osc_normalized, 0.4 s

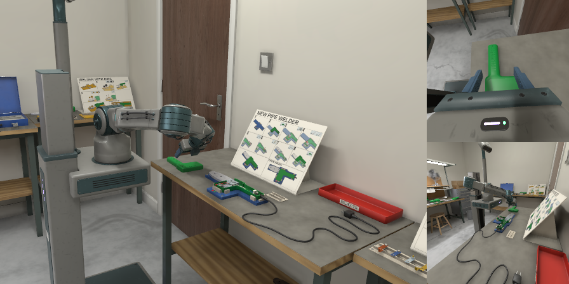R 405 25 68, 1 75 -66, 100 -1 0, 70. Base. Camera -381 -1398 575, 53 80 -26, 84 -54 4

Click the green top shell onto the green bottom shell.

[-0.070, 0.050, -0.042, 0.000, 0.000, 0.000, -0.28, 0.000, 0.000, 0.000]
